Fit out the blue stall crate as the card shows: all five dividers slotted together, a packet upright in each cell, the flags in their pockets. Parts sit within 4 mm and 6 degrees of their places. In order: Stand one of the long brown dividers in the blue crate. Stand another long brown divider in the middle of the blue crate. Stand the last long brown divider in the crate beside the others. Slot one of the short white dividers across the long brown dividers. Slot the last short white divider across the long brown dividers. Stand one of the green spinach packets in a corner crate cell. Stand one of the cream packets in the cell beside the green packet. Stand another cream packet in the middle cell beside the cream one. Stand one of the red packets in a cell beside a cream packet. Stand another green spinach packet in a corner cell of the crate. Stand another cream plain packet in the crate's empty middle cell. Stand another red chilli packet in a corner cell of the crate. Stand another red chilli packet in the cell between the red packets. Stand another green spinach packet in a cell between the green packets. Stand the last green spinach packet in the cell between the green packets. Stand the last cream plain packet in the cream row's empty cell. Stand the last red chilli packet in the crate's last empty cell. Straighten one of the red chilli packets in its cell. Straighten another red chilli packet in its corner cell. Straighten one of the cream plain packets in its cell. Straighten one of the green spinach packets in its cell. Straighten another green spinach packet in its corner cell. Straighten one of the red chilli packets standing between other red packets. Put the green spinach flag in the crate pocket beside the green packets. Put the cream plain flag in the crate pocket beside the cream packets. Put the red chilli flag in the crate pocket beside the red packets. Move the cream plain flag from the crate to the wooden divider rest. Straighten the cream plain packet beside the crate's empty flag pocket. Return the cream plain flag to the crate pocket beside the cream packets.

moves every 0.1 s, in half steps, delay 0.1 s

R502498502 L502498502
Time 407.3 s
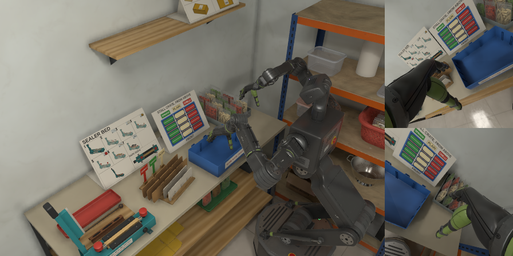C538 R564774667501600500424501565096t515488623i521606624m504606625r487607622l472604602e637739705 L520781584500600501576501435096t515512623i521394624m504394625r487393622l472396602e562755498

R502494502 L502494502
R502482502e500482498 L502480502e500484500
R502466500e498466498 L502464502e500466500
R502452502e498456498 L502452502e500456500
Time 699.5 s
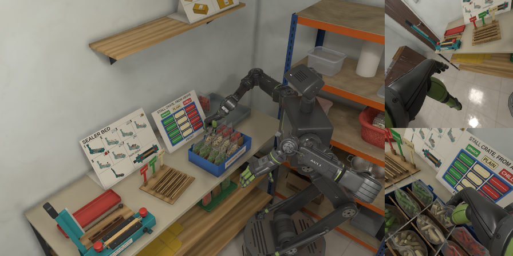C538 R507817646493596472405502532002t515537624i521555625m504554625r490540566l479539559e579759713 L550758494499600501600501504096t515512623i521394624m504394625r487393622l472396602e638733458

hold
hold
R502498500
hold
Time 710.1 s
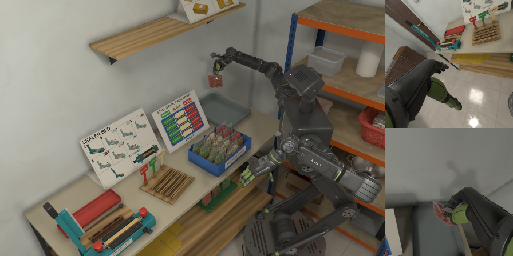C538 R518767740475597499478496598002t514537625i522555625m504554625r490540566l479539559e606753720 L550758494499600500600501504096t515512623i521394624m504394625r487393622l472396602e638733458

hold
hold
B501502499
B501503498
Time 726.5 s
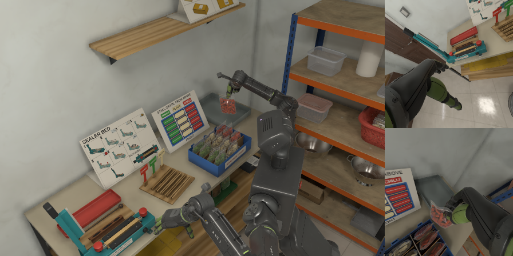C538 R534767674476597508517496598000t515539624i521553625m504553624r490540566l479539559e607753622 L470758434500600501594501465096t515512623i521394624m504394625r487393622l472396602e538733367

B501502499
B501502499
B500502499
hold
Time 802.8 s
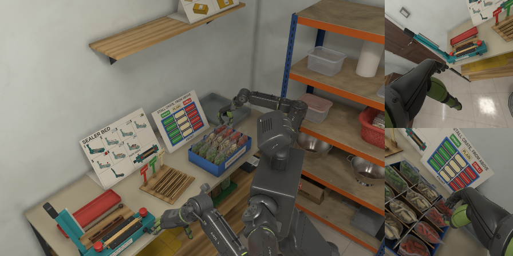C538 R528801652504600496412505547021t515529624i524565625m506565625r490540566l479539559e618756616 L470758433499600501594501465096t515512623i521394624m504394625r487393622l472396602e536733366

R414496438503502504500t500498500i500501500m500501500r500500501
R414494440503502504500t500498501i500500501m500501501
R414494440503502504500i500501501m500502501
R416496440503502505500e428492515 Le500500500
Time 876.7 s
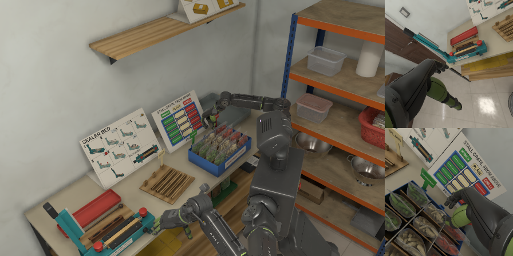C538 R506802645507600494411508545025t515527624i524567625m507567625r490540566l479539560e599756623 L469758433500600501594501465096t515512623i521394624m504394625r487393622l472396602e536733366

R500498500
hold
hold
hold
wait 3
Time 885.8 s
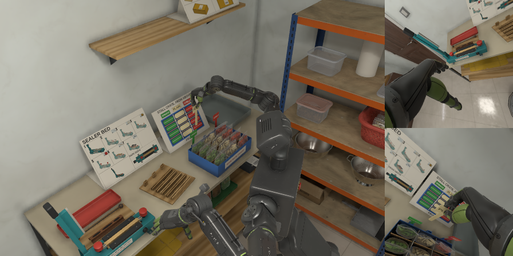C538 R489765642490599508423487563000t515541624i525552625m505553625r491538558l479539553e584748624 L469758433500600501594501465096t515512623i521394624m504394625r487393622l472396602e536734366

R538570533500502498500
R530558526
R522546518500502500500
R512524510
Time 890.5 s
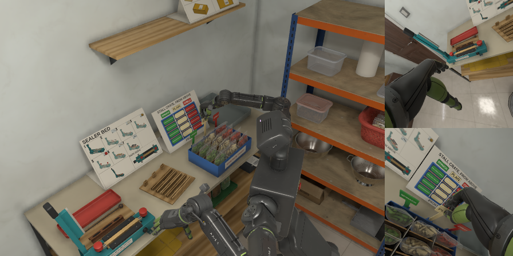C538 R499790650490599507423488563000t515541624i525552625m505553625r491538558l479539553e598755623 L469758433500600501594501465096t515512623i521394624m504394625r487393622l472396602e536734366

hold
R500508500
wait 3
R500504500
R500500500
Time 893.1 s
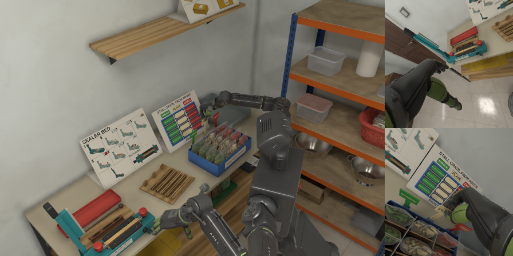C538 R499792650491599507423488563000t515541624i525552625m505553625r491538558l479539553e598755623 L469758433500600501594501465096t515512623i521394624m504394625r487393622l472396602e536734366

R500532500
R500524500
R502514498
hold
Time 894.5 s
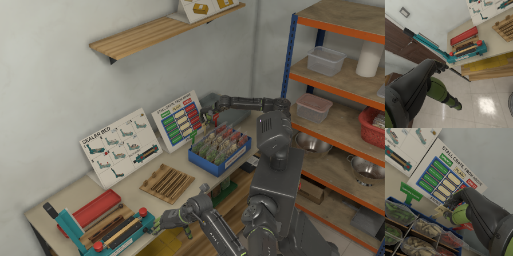C538 R499799650491599507423488563005t515537624i526557625m505557625r491538559l479539553e599756623 L469758433500600501594501465096t515512623i521394624m504394625r487393622l472396602e536734366

Rt500495500i498504500m501504500r500502505l500500504
Rl500500504
Rr500501502
Rr499500502
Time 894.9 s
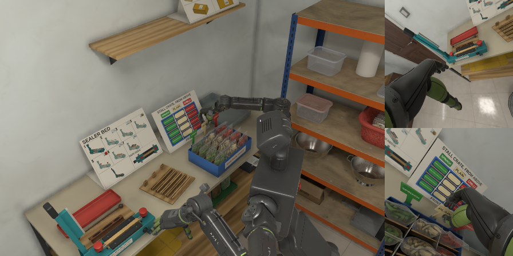C538 R499799650491599507423488563021t515529624i524565625m506565625r491539564l478539558e599756623 L469758433500600501594501465096t515512623i521394624m504394625r487393622l472396602e536734366

Rr499501501l500500501
R500490500r500501501
R500466500
R500440498
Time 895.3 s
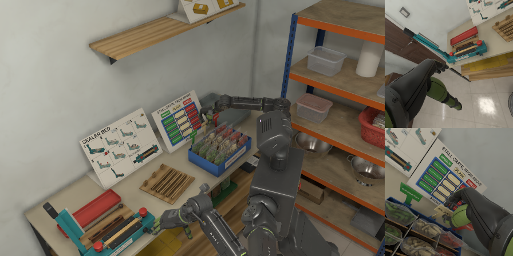C538 R499797650491599507423488563021t515529624i524565625m506565625r490540566l478539559e599756623 L469758433500600501594501465096t515512623i521394624m504394625r487393622l472396602e536734366

R500426498
R500426500e488484501
R500436500e490486500
R500452498e492490500
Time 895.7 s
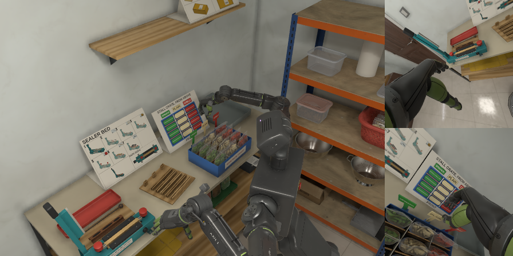C538 R499782650491599507423488563021t515529624i524565625m506565625r490540566l478539559e597754623 L469758433500600501594501465096t515512623i521394624m504394625r487393622l472396602e536733366

R500478498
R500492500
hold
hold
hold
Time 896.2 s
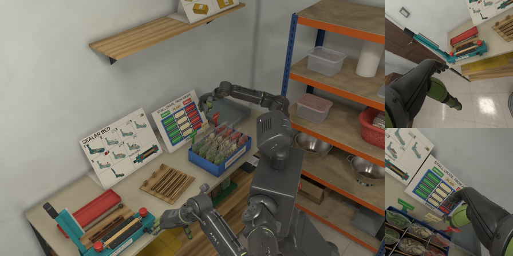C538 R499777650491599507423488563021t515529624i524565625m506565625r490540566l478539559e596752623 L469758433500600501594501465096t515512623i521394624m504394625r487393622l472396602e536733366

R483504475498502500500
R463508451
R449512431500502498500
R441514422500504498500
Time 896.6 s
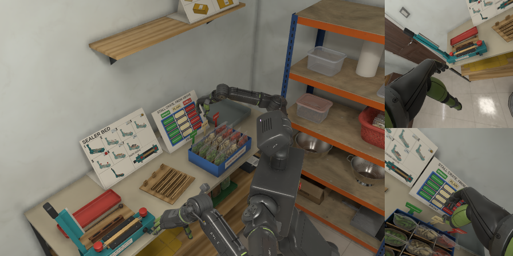C538 R494779644491599506424489564021t515529624i524565625m506565625r490540566l478539559e593752623 L469758433499600501594501465096t515512623i521394624m504394625r487393622l472396602e536733366

R446524429500504498500e447492501
R458534445
R477540468
R493544485
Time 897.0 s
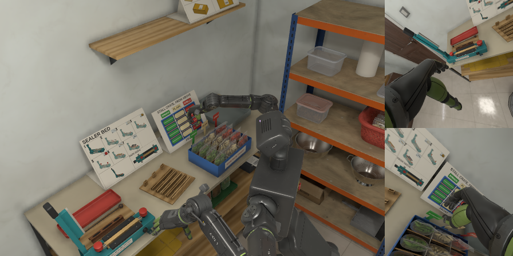C538 R483785630492600506425490565021t515529624i524565625m506565625r490540566l478539559e582751624 L469758433500600501594501465096t515512623i521394624m504394625r487393622l472396602e536734366

R500526498
hold
R502500500
hold
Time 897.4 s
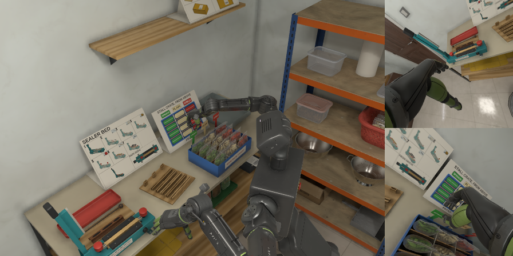C538 R483790629492600506425490565021t515529624i524565625m506565625r490540566l478539559e581753624 L469758433500600501594501465096t515512623i521394624m504394625r487393622l472396602e536734366

hold
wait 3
R502498502
hold
hold
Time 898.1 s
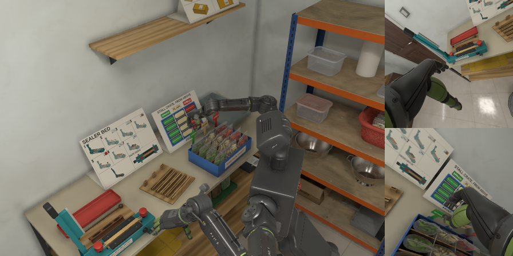C538 R483790629492600506425490565021t515529624i524565625m506565625r490540566l478539559e581753624 L469758433500600501594501465096t515512623i521394624m504394625r487393622l472396602e536734366

hold
R502512500
R500526502500500498500
R498528502
R497524505
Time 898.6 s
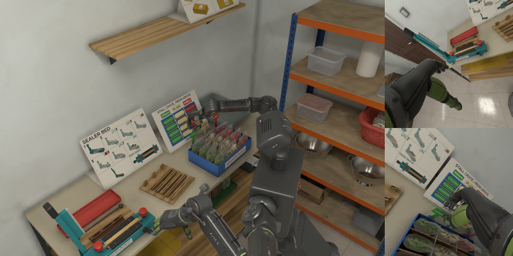C538 R483793629493600506425491565021t515529624i524565625m506565625r490540566l478539559e581754624 L469758433500600501594501465096t515512623i521394624m504394625r487393622l472396602e536734366

R495520505
R495514505
R496506503
hold
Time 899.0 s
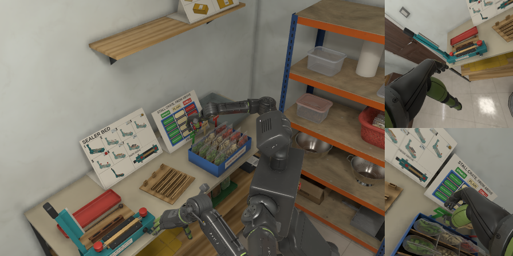C538 R482798630493600506425491565021t515529624i524565625m506565625r490540566l478539559e580755624 L469758433500600501594501465096t515512623i521394624m504394625r487393622l472396602e536734366

hold
R502498500t500504500i500495500m500496500
hold
R502498500502500500500t500504500i500495500m500496500
Rt500504500i500495500m500496500
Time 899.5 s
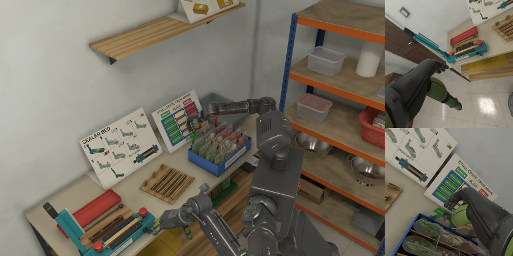C538 R482798631493600506425491565015t515531624i524561625m506562625r490540566l478539559e580755624 L469758433500600501594501465096t515512623i521394624m504394625r487393622l472396602e536734366

Ri500495500m500496500
Rt500503500i500495500m500496500
Rt500504500i500494500m500495500
Ri500495500m500496500
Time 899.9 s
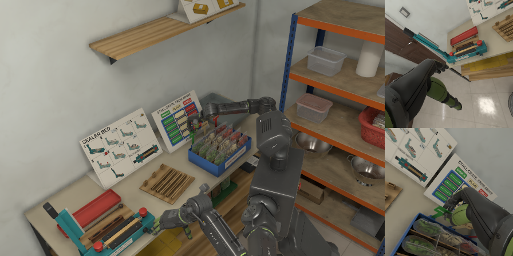C538 R482798631493600506425491565006t515535624i524556626m506557625r490540566l478539559e580755624 L469758433500600501594501465096t515512623i521394624m504394625r487393622l472396602e536734366

Rt500504500m500495500
Rt500506498i499496498m500498498
R500500500t502521491i497490495m500492495r500500498l501500498
Rt505533482i495483492m499486491r500500497
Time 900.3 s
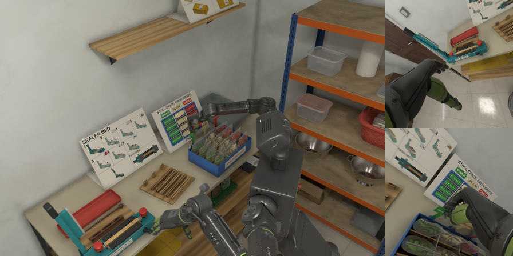C538 R482798631493600507425491565000t515538625i524552626m506553625r490540566l478539559e580755624 L469758433500600501594501465096t515512623i521394624m504394625r487393622l472396602e536734366

Rt506536480i494481491m499483490l501500497
Ri495480490m498482490r500500497
Rr500500497l501500498
Ri495480490m499483490l500500498
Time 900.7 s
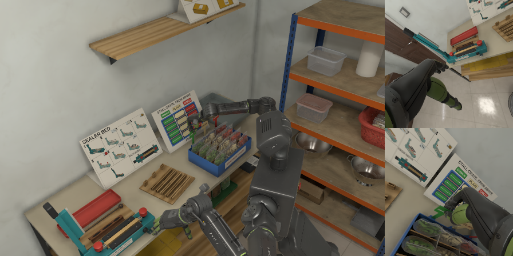C538 R482799631493600506425491565000t515541623i523552625m505553624r491540562l479539556e580755624 L469758433500600501594501465096t515512623i521394624m504394625r487393622l472396602e536734366

Rm499484490r500500497l500500498
Rr499498498l500500498
hold
hold
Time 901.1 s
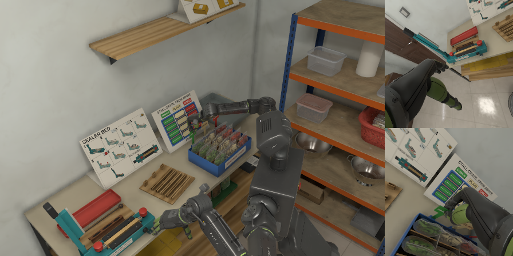C538 R482799631493600507425491565000t515540623i523551625m507553624r490539559l479539554e580755624 L469758433500600501594501465096t515512623i521394624m504394625r487393622l472396602e536734366

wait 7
R500498500
R498498500498500498500
hold
hold
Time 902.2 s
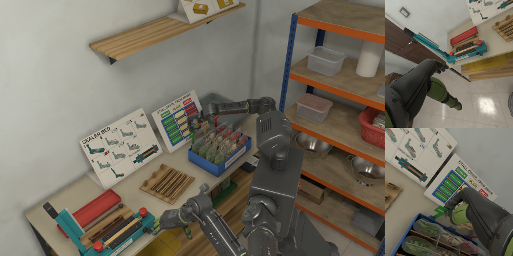C538 R482799631494600506425491565000t515540623i523551625m507553624r490538559l479539553e580755624 L469758433500600501594501465096t515512623i521394624m504394625r487393622l472396602e536734366

R502498500
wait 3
Rt503522490i497488494m499490494
Rt501504499i500498499m500498499
Rt500498500i500502500m500502500
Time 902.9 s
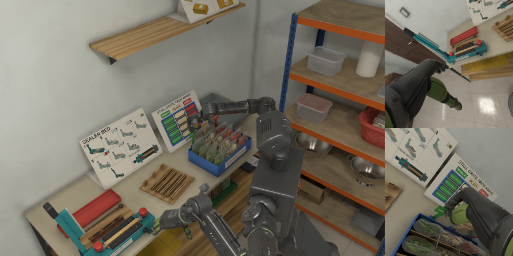C538 R482798631494600506425492565000t515540623i523552625m507553624r490538559l479539553e580755624 L469758433500600501594501465096t515512623i521394624m504394625r487393622l472396602e536734366

Rt500496500i500503500m500504500
Rt500493500i501509500m500508500r500500501l500500501
Rt500489500i500513499m499510500r500501504l500500503
Rt500493501i500509500m499507501r500500503l500500503
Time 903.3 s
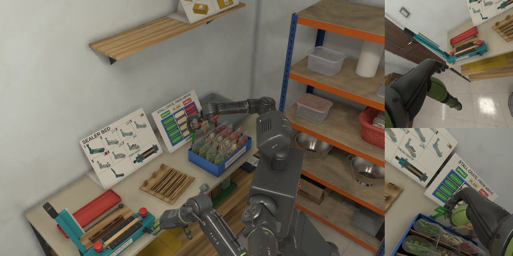C538 R482798631494600505425492565010t515534624i523558625m507559624r490538559l478539554e580755624 L469758433500600501594501465096t515512623i521394624m504394625r487393622l472396602e536734366

Ri500504500r500502505l501500503
Rl501500503
R500496500r500501503
R500486500l500500502
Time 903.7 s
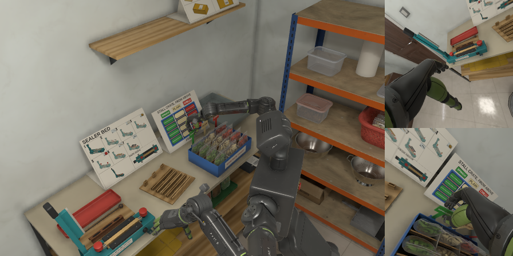C538 R482798631494600505425492565021t515528625i524565625m506564625r490540565l479539558e580755624 L469758433500600501594501465096t515512623i521394624m504394625r487393622l472396602e536734366

R502462500r500500501
R502440500
R502426500
R502426498
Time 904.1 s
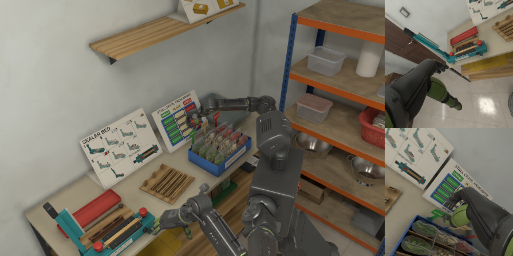C538 R482789631494600506425492565021t515529625i524565625m506564625r490540566l479539560e579753624 L469758433500600501594501465096t515512623i521394624m504394625r487393622l472396602e536734366

R500436498e491476498
R500454500
R502476502
R502494500
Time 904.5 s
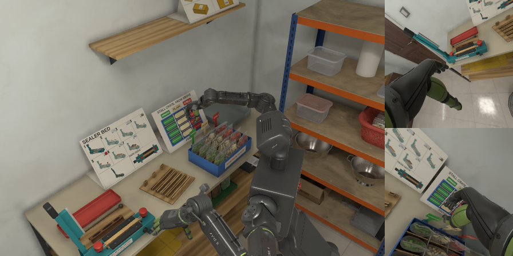C538 R482777631494600506425492565021t515529625i524565625m506564625r490540566l479539560e577749624 L469758433500600501594501465096t515512623i521394624m504394625r487393622l472396602e536734366

hold
hold
hold
hold
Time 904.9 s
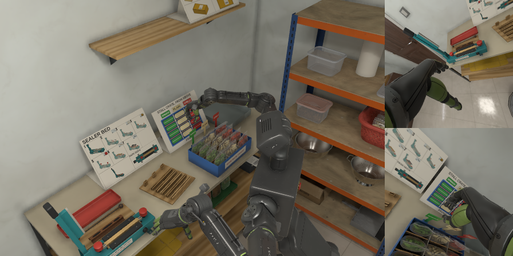C538 R482777631494600506425492565021t515529625i524565625m506564625r490540566l479539560e577749624 L469758433500600501594501465096t515512623i521394624m504394625r487393622l472396602e536734366

hold
hold
hold
hold
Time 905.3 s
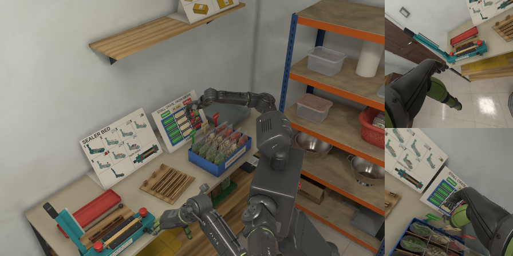C538 R482777631494600506425492565021t515529625i524565625m506564625r490540566l479539560e577749624 L469758433500600501594501465096t515512623i521394624m504394625r487393622l472396602e536734366

done
